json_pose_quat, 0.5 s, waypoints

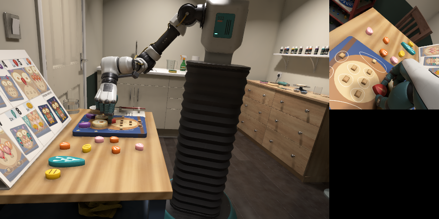R 436 -395 34, 0 0 -100, 95 32 0, 10, tips 15 30 124, 15 65 125, 7 45 63, -10 42 56, -22 42 51. Base. Camera 1106 -68 305, -94 -17 -28, -20 98 9
{"arm": {"position": [0.436, -0.395, 0.034], "rotation": [0.000, -0.582, -0.813, -0.001], "gripper": 0.010, "thumb": [0.015, 0.030, 0.124], "index": [0.015, 0.065, 0.125], "middle": [0.007, 0.045, 0.063], "ring": [-0.010, 0.042, 0.056], "little": [-0.022, 0.042, 0.051]}, "base": [0.000, 0.000, 0.000]}

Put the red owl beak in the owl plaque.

{"arm": {"position": [0.436, -0.396, 0.034], "gripper": 0.015, "thumb": [0.015, 0.027, 0.124], "index": [0.015, 0.069, 0.125], "ring": [-0.011, 0.042, 0.056]}}
